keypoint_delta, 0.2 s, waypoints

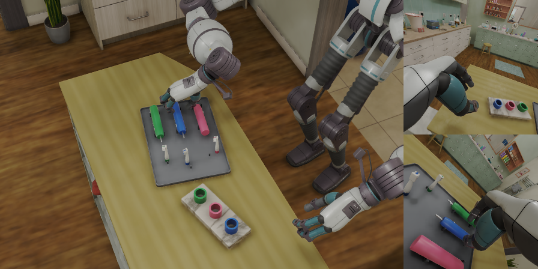R -90 1449 1318, -17 96 23, -96 -12 -24, 39, tips 21 28 153, 30 87 154, 6 88 154. L 260 1306 795, -57 74 35, 52 1 85, 39, tips 21 -28 153, 30 -87 154, 6 -87 154. Camera 1537, -1 77 64, 100 1 0

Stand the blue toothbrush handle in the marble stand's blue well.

R500514499495500499504501501t500500500i500499500m500501500 L500499501497499497502499504t500500500i500501500m500499500
